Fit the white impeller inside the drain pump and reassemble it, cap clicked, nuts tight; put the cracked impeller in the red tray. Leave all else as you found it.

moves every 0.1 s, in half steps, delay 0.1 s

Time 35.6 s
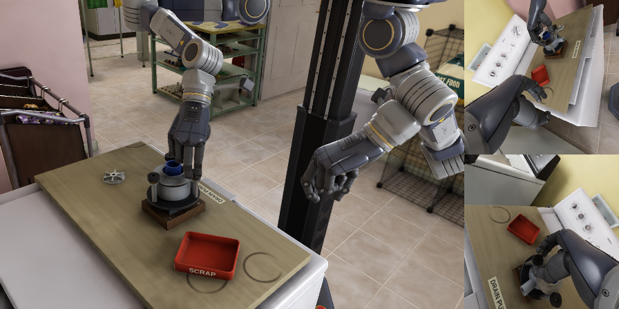C529 R486605415500600501479501402028t515525625i524568626m506568625r490541565l478539559e442540503 L550598389500600500600500500027t515474624i524432625m506432625r490460566l479461559e625591425

R501500501499604501500e548524415
R501502501500608500500
R501502501501578501500
R501502504501532501500r500499501
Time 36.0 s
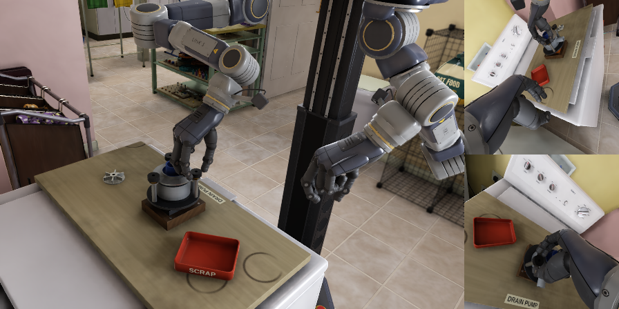C529 R487605415500600499415500447028t515525625i524568626m506568625r490541565l478539559e453547484 L550598389500600500600500500027t515474624i524432625m506432625r490460566l479461559e625591424

hold
hold
hold
hold
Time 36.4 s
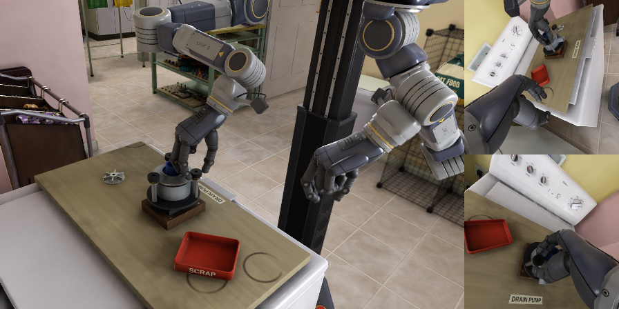C529 R486605415500600500414500449028t515525625i524568626m506568625r490540566l478539559e454548484 L550598389500600500600500500027t515474624i524432625m506432625r490460566l479461559e625591424

hold
R500498500
hold
hold
